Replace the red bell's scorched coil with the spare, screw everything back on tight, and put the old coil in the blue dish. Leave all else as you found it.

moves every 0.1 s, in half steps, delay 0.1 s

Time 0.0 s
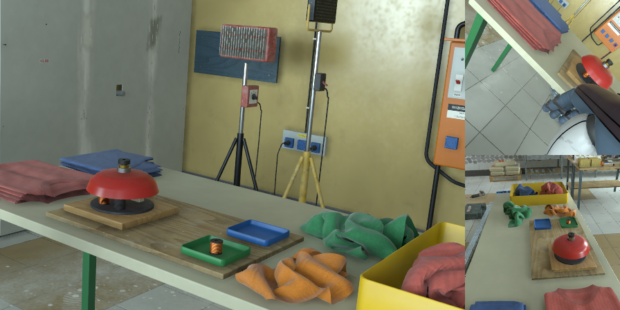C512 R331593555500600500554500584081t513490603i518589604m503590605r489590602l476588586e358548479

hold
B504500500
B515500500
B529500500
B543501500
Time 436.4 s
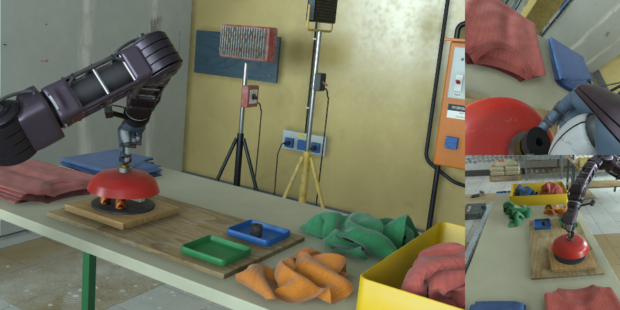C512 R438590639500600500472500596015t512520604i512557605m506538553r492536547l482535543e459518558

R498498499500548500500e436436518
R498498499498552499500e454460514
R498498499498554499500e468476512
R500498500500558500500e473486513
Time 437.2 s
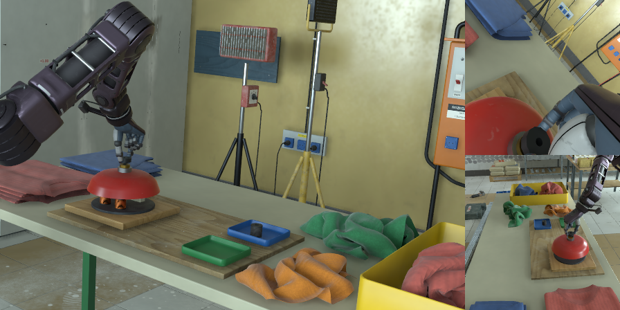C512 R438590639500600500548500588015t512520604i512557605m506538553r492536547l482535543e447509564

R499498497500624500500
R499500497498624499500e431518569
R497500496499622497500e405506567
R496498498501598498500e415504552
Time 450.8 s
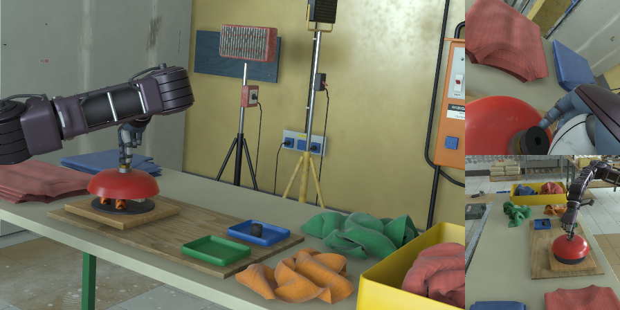C512 R438591638500600499446501584023t512515604i512563605m505537562r492534554l482533549e470540557

R496500500500396500500l500500501
R496500500502410501500l501499501
R496500500500432500500e469516549
R496500498501448498500e471496541
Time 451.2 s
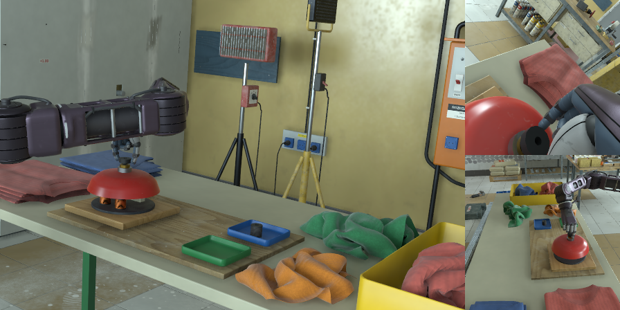C512 R438591639500600500407500536023t512515604i512564605m505537562r492534555l482533550e466549567

R496500498501452498500e467474537
R496500498501458498500e462456536
R499496502501474498500
R499496502e487482511
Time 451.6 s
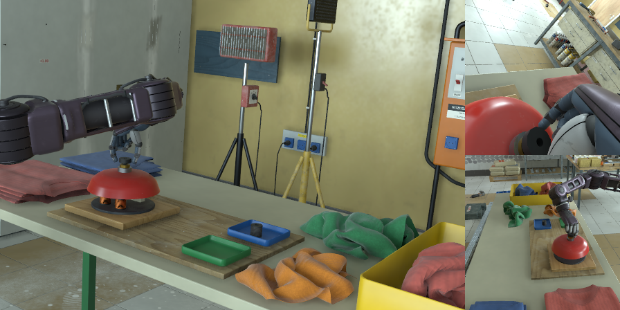C512 R438591639500600500400500510023t512515604i512564605m505537562r492534555l483532550e460545573

hold
hold
R496500498498502499500t500505500i500495500
R498500499498504499500
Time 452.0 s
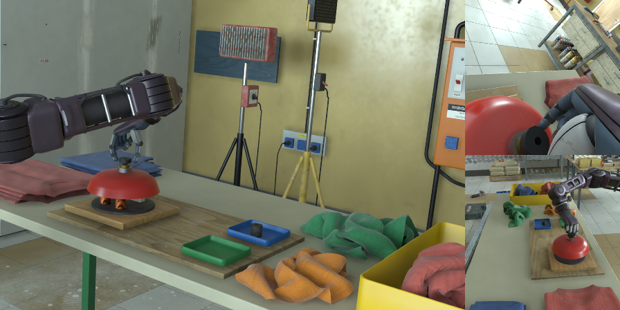C512 R438591639500600500400500509023t512515604i512563605m505537562r492534555l483532550e459542574

R498500499500506500500
R498500499500510500500t500504500i500495500
R498498499500516500500t500499500i500499500
R496498498500528500500t501506499i501493499l500500499
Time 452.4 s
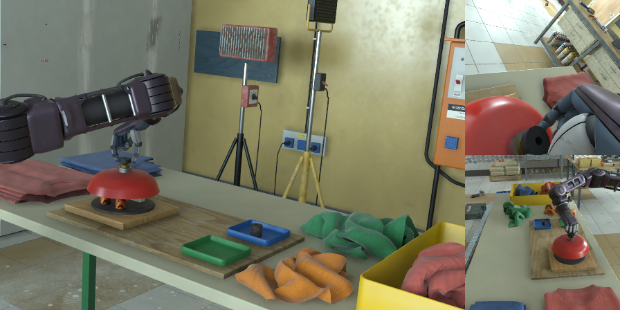C512 R438591639500600500401500514016t512520604i512560605m505537562r492534555l483532550e460542573

R498500499500562500500t502512497i502487497m500500497r500500498l500500498
R498500499501598498500t502518495i502482495
R498498499501616498500r500500497l501500498
R496498500502616501500t502517495i502482494m500500497l501500498e492404452
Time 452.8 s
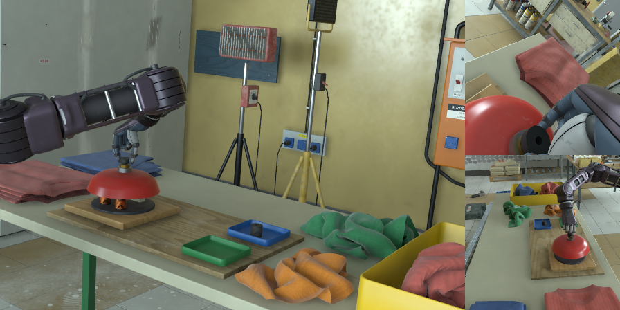C512 R438591638501600499427502569014t512521604i512558605m505537559r492534553l483533548e466534561

R497498501502594501500r500500498
R497498501502566501500m500500497r500500498l500500498
R497498501500552500500i503483495m500500497r500500498l500500498
R498498499500548500500e435432515
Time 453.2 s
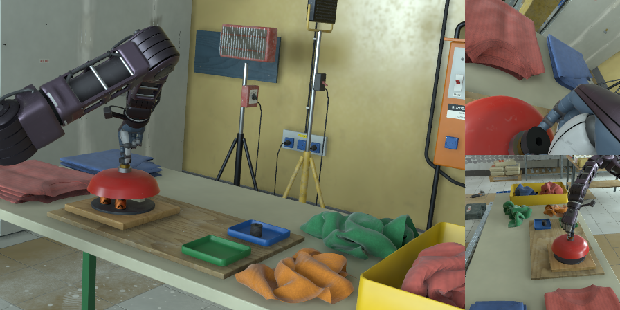C512 R438591639500600500470500595014t512520604i512557605m505537556r492534551l483533546e460519559

R498498499500548500500t503518495m500500498r500500498l500500498e449452514
R496498498500552500500e466472509
R496498498500556500500m500501498r499501498l500501499e471482512
R498498499501560498500e480492512
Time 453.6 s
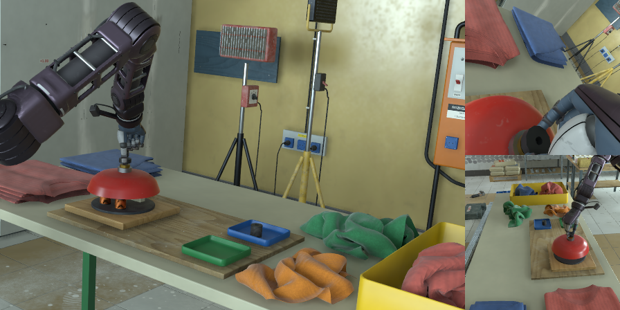C512 R438591638500600499505501600014t512521604i513558605m505537554r492534549l482533544e450509561

R497498501501562498500e495506513
R497498501500580500500e506526522
R497498501500602500500e509546539
R497498501500618500500r500501499l500501499e490550556
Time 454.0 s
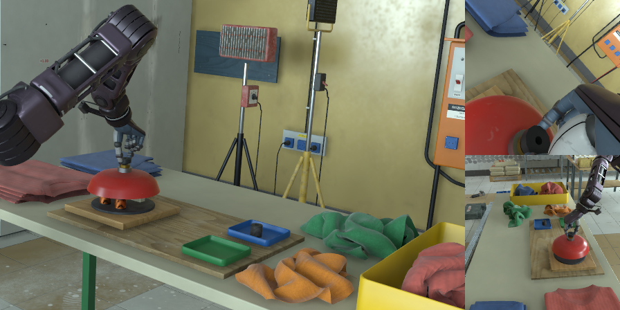C512 R438591638500600499553501585014t513521604i513558605m505538553r491534548l482534544e448510564

R497498501500622500500e452528567
R498500499500624500500e419510570
R498500499499622497500e402506568
R496498500499588497500e422506547
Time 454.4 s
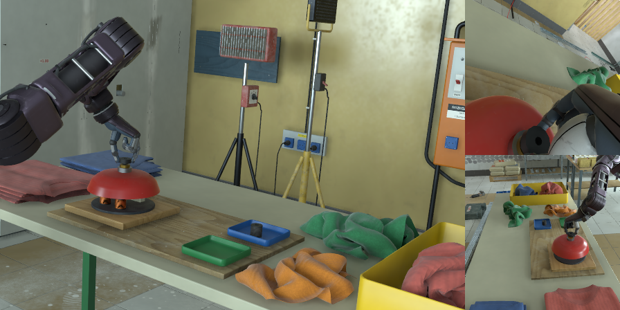C512 R438591638500600500599500514015t513521604i513558605m505538553r492535547l482535543e441517577

R496498500500540500500
R498498499
hold
Rt503515496i501484495r500501499
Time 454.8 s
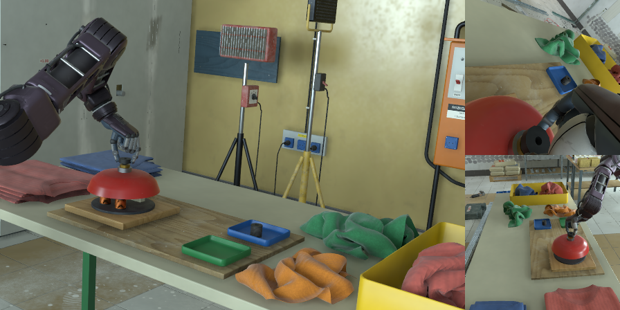C512 R438591639500600500599500486014t512521604i513558605m505538553r492535547l482535543e431518583

R498498499501496498500t501507499i500493499
R498498499501488498500t500499500i501500500r500499500
R498498499500458500500t499498500i501503500r500499500
R498498499500422500500t499496500i501504500e551482460
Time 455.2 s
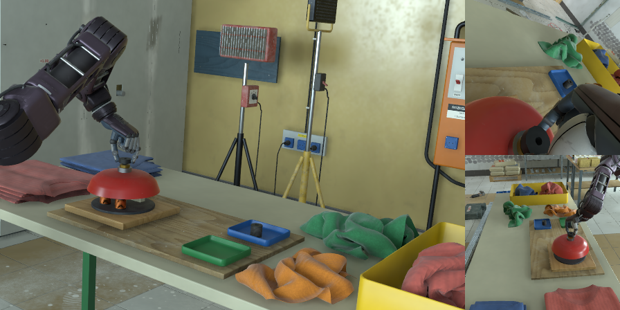C512 R438591639500600500600500499017t513519604i513560605m505538553r492535547l482535543e433516581

R499498497500398500500e581494446
R496500498499392502500e606522439
R498500499499390502500t501498500m500499504r500499502l500499502
R500498500500392500500m500498506r500499505l500499504
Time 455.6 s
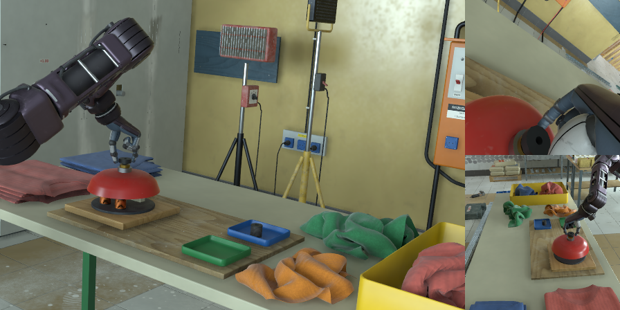C512 R438591639500600499580500560021t512516604i513563605m505538553r492535547l482535543e446516572

R498498499502392501500i499501500m500499507
R496500498500392500500m500500505e560530444
R498500499500398500500m500501504r500500502l501499503
R499498502502406501500r500500502e545554472
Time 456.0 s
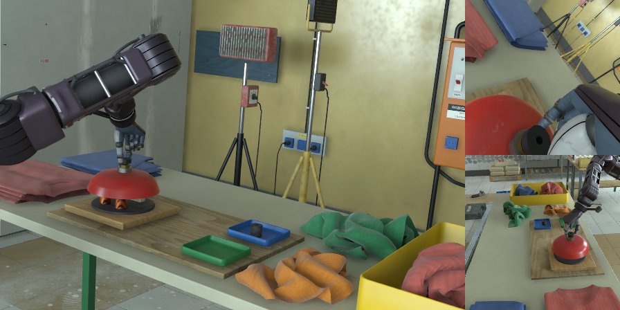C512 R438591638501600499515501599022t513515604i513563605m505536560r492534552l482533547e461522560

R499498502501410503500e545584483
R500500500499410502500m500500501r500500502l500500501
R500502500498408499500l500500501
R497500501500402500500
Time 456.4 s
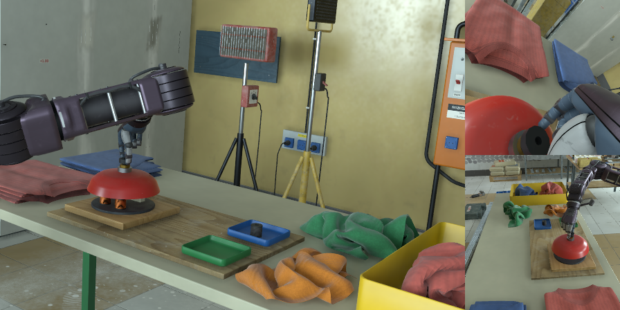C512 R438591638500600499445501584022t513515604i513564605m505537562r492534555l482533549e470540557

R496500500500396500500r500500501
R496500500502410501500
R496500500502432501500e471514546
R496500498501448498500e471492537
